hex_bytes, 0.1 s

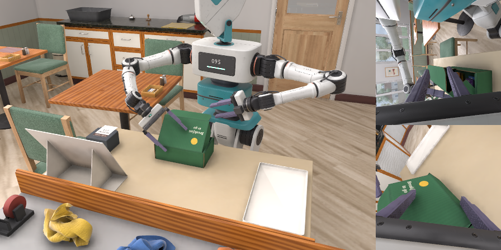R -66 728 1301, 72 64 -27, -70 65 -30, 123. L 123 628 1387, -77 39 51, 42 91 -5, 48. Base. Camera 845, 0 45 89, 100 1 0

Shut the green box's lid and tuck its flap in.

8008008008008008000948007988076B7878784908800800800
